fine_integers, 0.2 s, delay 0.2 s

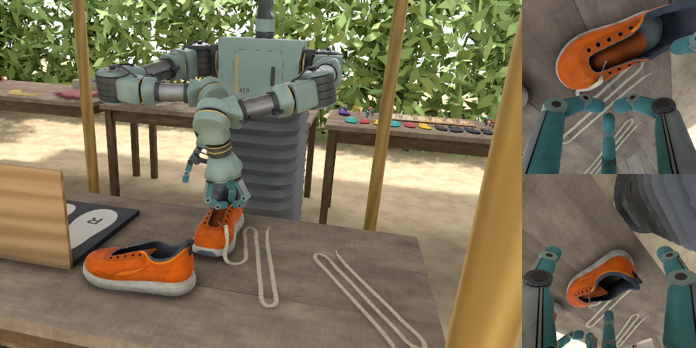R 367 -57 128, 6 7 -100, -31 95 5, 142, tips 0 -82 147, 71 41 147, -71 40 147. L 532 43 120, -24 13 -96, -97 -12 23, 14, tips 0 15 133, 13 -8 133, -13 -8 133. Base. Camera 1478 313 535, -93 -19 -32, -22 97 5
36717,-5694,12813,-4773,30367,881,14210,0,-8187,14704,7099,4096,14654,-7063,4043,14680,53153,4295,11964,22676,-20348,-4181,1441,0,1538,13272,1293,-770,13288,-1309,-770,13294,0,0,0

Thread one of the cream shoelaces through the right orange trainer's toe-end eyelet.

36723,-5706,12808,-4773,30367,877,14210,0,-8233,14657,7144,4079,14701,-7088,4019,14635,53229,4492,12759,22662,-20324,-4222,1651,0,1742,13274,1485,-871,13290,-1513,-867,13299,-19,5,2
